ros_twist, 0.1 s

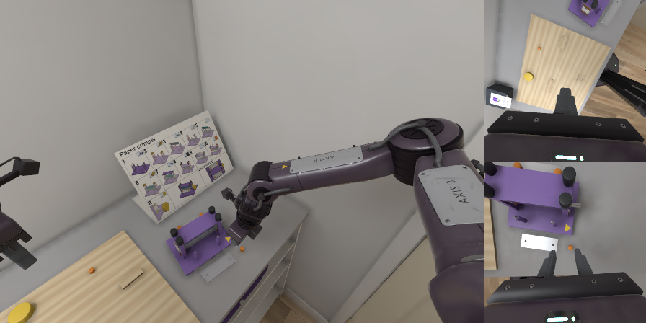R 513 -146 104, 23 13 -97, 54 -84 2, 36. L 442 267 351, -1 0 -100, -71 -70 1, 0. Base. Camera 136 -27 735, 73 -25 -64, -32 -95 0

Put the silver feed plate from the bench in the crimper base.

right_twist: {linear: {x: -0.031, y: 0.067, z: 0.085}, angular: {x: -0.17, y: 0.15, z: 1.18}}
right_gripper: {position: 0.036}
left_twist: {linear: {x: 0.000, y: 0.000, z: 0.000}, angular: {x: 0.00, y: 0.00, z: 0.00}}
left_gripper: {position: 0.000}
cmd_vel: {linear: {x: 0.000, y: 0.000}, angular: {z: 0.00}}
